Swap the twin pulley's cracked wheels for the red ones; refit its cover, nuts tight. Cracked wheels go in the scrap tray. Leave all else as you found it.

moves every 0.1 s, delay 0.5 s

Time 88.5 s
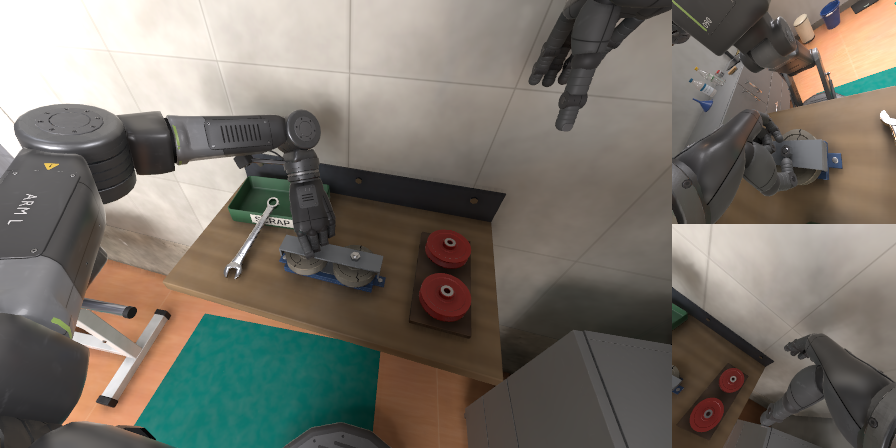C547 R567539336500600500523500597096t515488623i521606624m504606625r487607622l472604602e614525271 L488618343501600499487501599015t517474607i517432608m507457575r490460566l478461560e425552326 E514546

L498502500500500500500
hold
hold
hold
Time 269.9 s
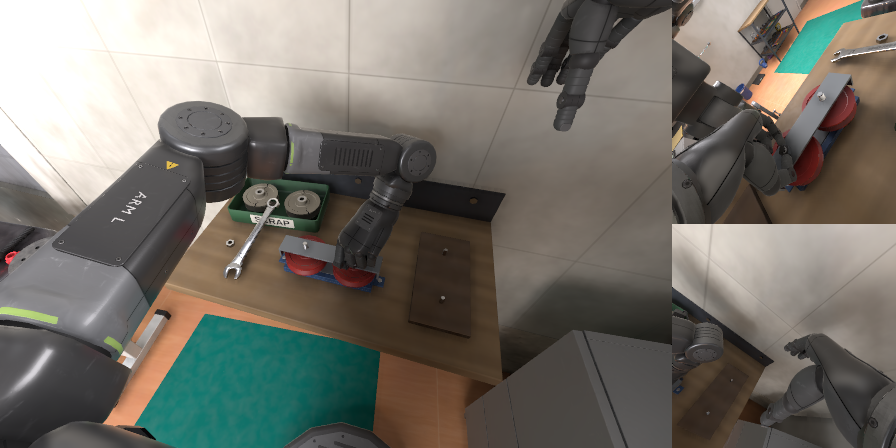C547 R566539336500600500523500597096t515488623i521606624m504606625r487607622l472604602e613524271 L512620335500600499567501575008t518470607i518439608m507455563r490458556l478459551e459553328 E514546

L499501501500437500500r500501504l500500502
L499500501500437500500e458490493
L499500501500438499500r500500502
L498500501501443499500l500500502e472475491
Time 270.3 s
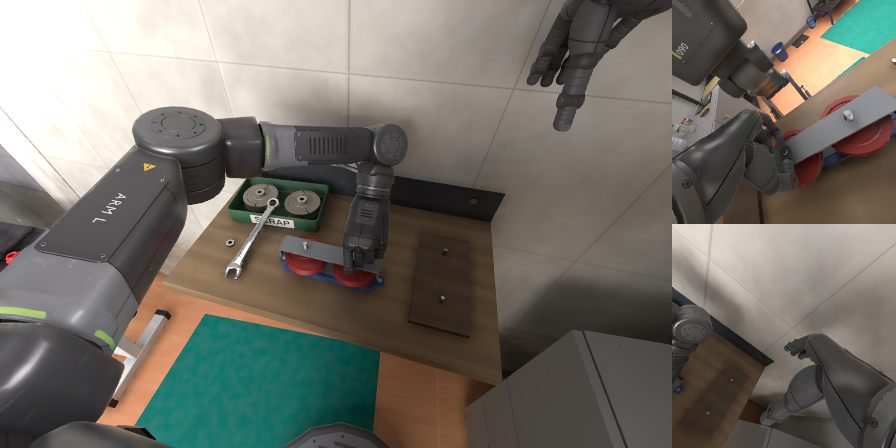C547 R566539336500600500523500597096t515488623i521606624m504606625r487607622l472604602e613524271 L512619336500600500514500599018t517477606i517432608m507456568r490459559l478460554e448555329 E514546

L498501500501448498500
L498500500501456498500e497459494
L498500499500468498500l501501501
L498500500500479499500
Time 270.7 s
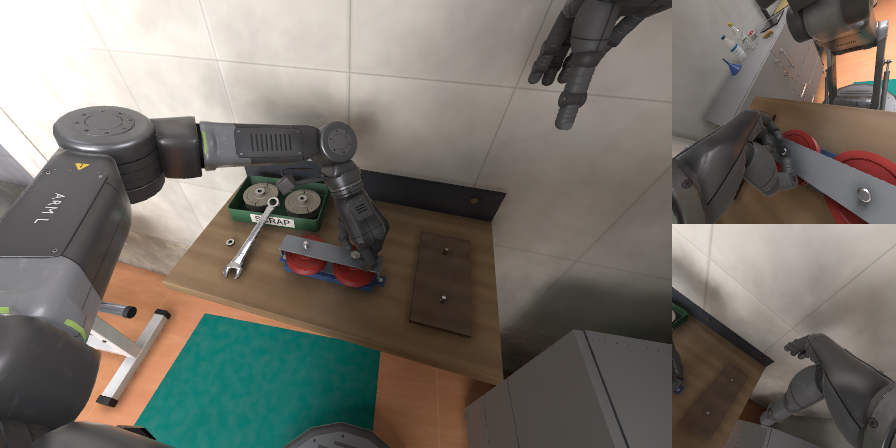C547 R567538335500600500523500597096t515488623i521606624m504606625r487607622l472604602e614524271 L512618336499600500435499576016t517475606i517432608m507456574r490460564l478460557e428553326 E514546

L498501500500484500500
L498501501500485500500
L498500501500486500500e536459499
L497500501500485500500e540457497
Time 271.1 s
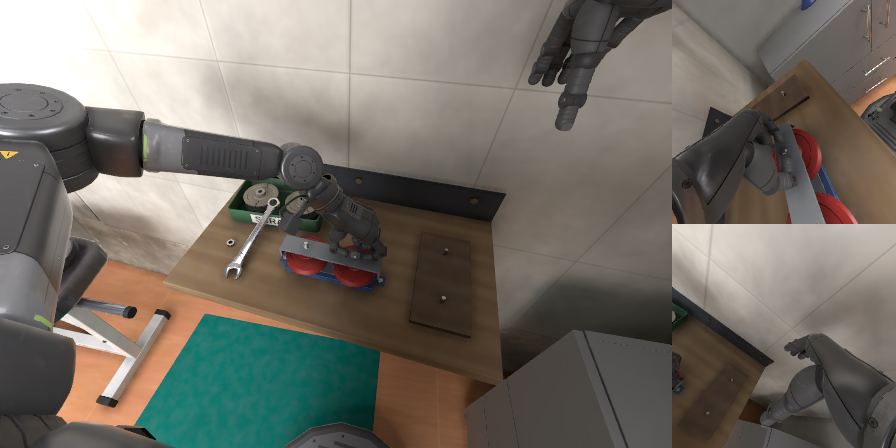C547 R567539336500600500523500597096t515488623i521606624m504606625r487607622l472604602e614524271 L512619337500600501401500515016t517475606i517432608m507456574r490460566l478460559e416544322 E514546

L497500500500485501500
L498500499499484501500e516493502
L498500500499476500500e492531509
L496501502500466500500
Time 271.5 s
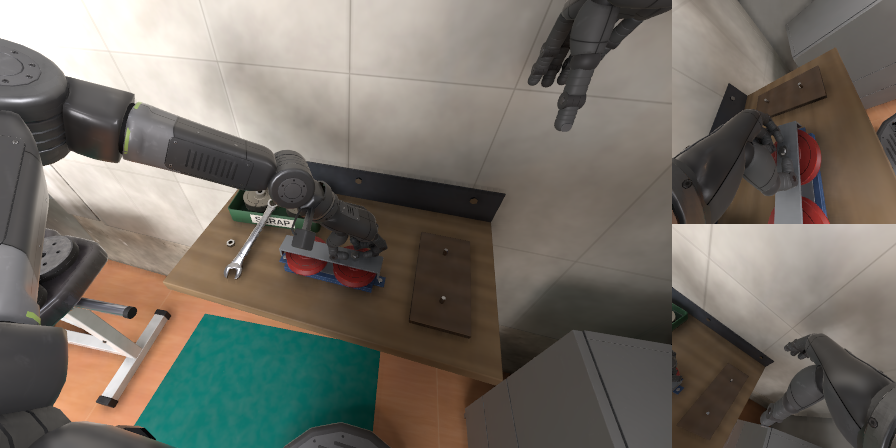C547 R567539336500600500523500597096t515488623i521606624m504606625r487607622l472604602e614524271 L512619337500600501401500489016t517475606i517432608m507456574r490460566l479461560e418533320 E514546

L496499503501459499500
L498499501501451499500e526522514
L499500500501443500500
L499501499501439500500e563508517
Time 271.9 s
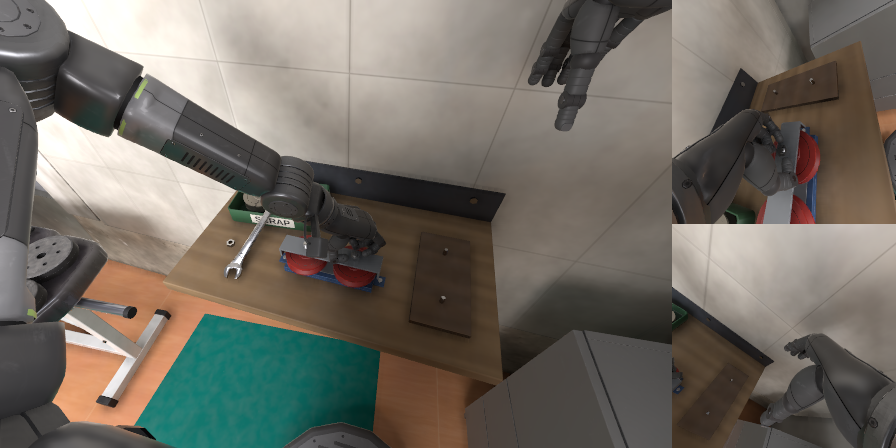C547 R567539336500600500523500597096t515488623i521606624m504606625r487607622l472604602e613524271 L512619336499600500405499470016t517475606i517432608m507456574r490460566l479461560e425522319 E514546

L499501498501438500500
L498501498500437500500e575505510
L497501497500436501500e575504505
L497502497500437501500
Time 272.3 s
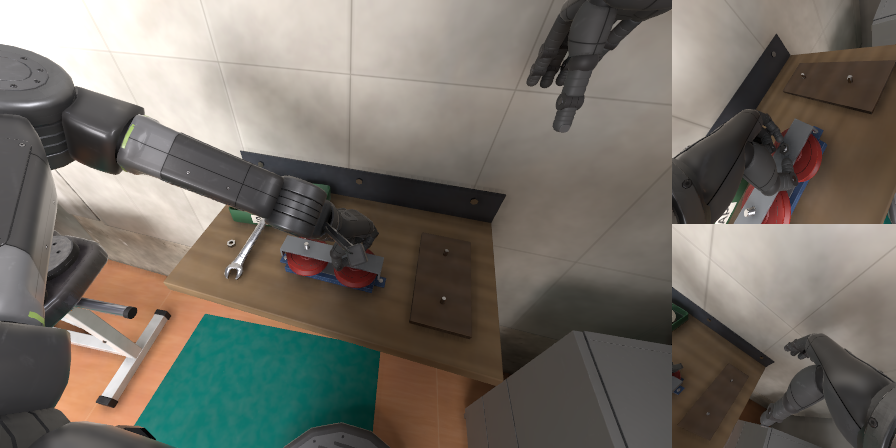C547 R567539336500600500523500597096t515488623i521606624m504606625r487607622l472604602e614524271 L511619337500600500433499426016t517475606i517432608m507456574r490460566l479461560e420537322 E514546

L499504496499436501500e559519500
L499505497499437501500e553518497
L499505497499440501500e551503493
L499503498500459501500e538496493
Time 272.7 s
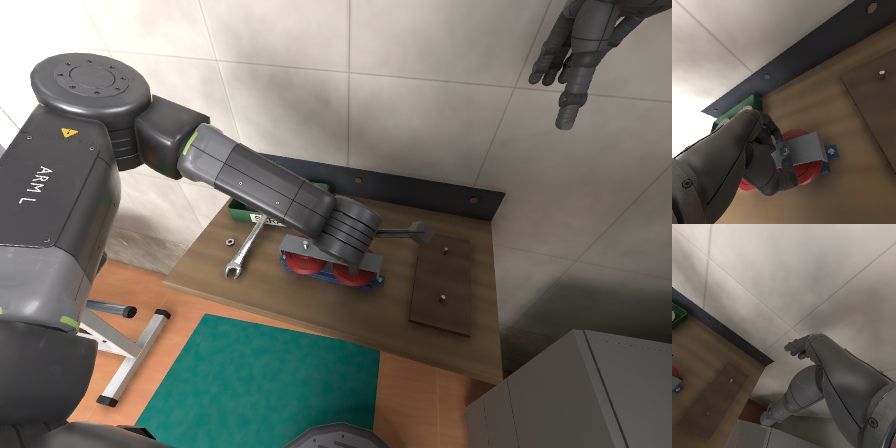C547 R567539336500600500523500597096t515488623i521606624m504606625r487607622l472604602e613524271 L511618337501600500511500401016t517475606i517432608m507456574r490460566l479461560e437540327 E514546

L499501499500482500500
L498502499500496500500
hold
hold
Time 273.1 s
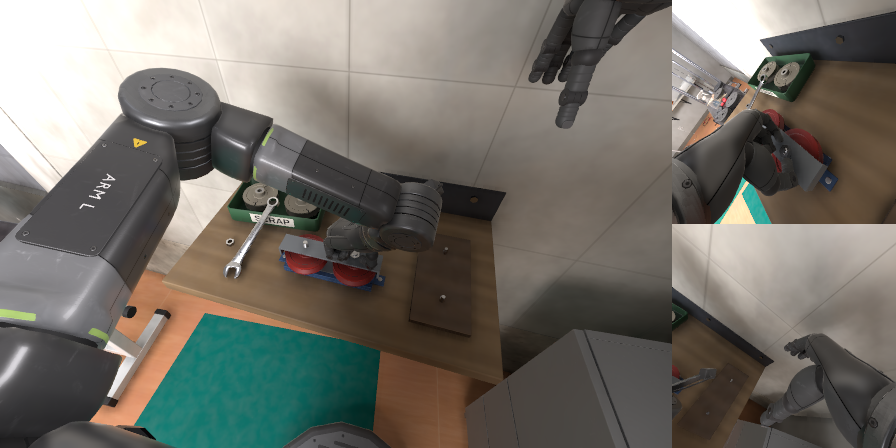C547 R567538336500600500523500597096t515488623i521606624m504606625r487607622l472604602e613524271 L511619336500600500582500443016t517475606i517432608m507456574r490460566l479461560e455545328 E514546

Lt500495500i500505500
hold
Li500505500
L498501499t500498500i501506500
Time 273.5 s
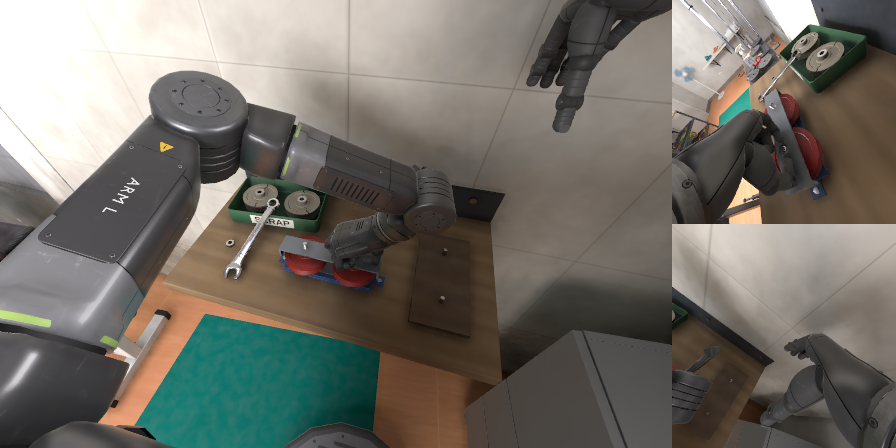C547 R566539336500600500523500597096t515488623i521606624m504606625r487607622l472604602e613524271 L511620335499600499597501476016t517475606i517432608m507456574r490460566l479461560e460544327 E514546

hold
Lt500502500i501506500
Lt500501500i500501499
Lt500498499i500503498m500500499r500500499l500499499
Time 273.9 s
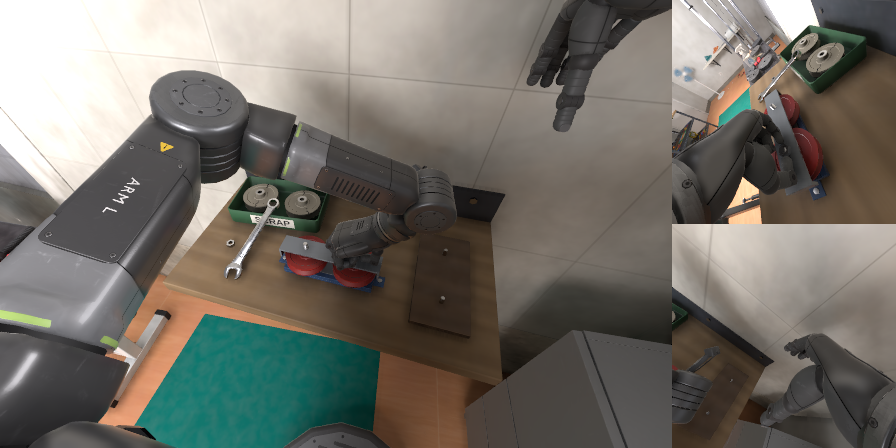C547 R567539336500600500523500597096t515488623i521606624m504606625r487607622l472604602e613524271 L511620335499600500597501476011t517471606i517435608m507456574r490460566l479461560e461544327 E514546

Lt501495498i501505497m500500497r500500497l500500497
Lt500494498i501505497l501500497
L498501500500511500500t500494498i501507497m500500497r500500497l501500497
L498501501500534499500m500500497r500500497l501499497
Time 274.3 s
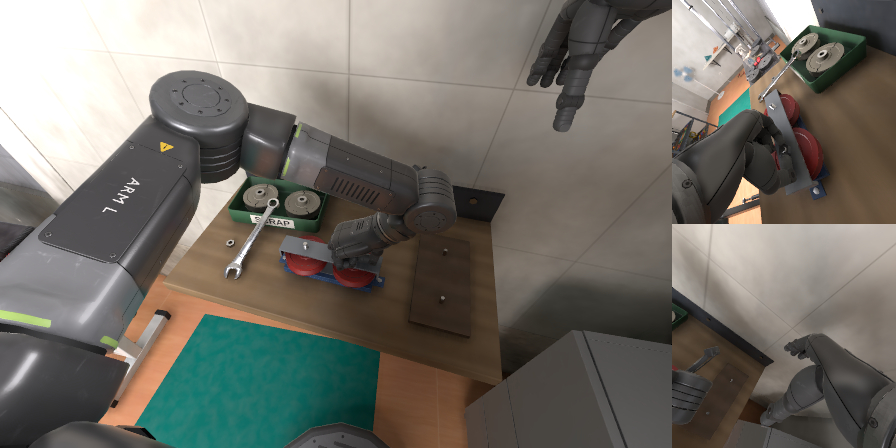C547 R567539336500600500523500597096t515488623i521606624m504606625r487607622l472604602e613524271 L511620335499600500597501476007t517470607i518440609m507456574r490460566l479461560e460544327 E514546

L497501501500554499500m500500497e496483498
L497501501500562500500m500500497r500500497l500500498
L498501502500564500500m500500497r500500497l500500498e481480498
L499501502500564500500
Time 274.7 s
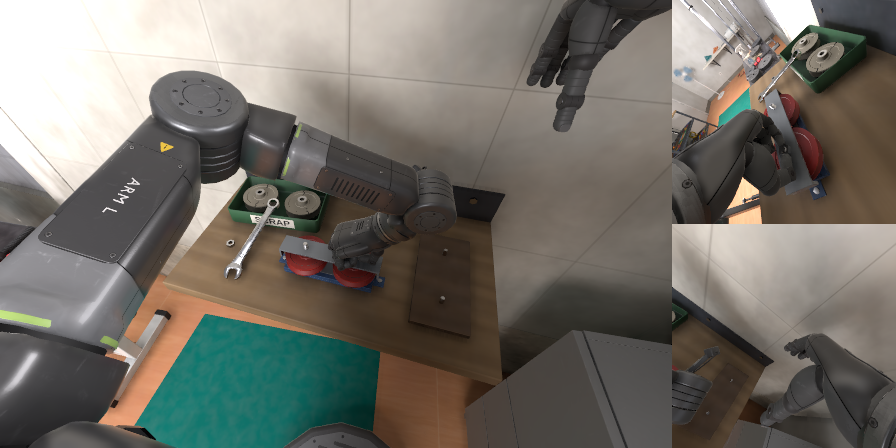C547 R567539336500600500523500597096t515488623i521606624m504606625r487607622l472604602e613524271 L511620335499600500597501475005t518469606i518441608m507456571r490460563l479461557e461545327 E514546

L499501501500564500500m500500497r500499498l500499498e466486497
L499501501500564500500e462489495
L500501501500565499500e462489492
L500501500500565499500m500499498r499499499l500499499
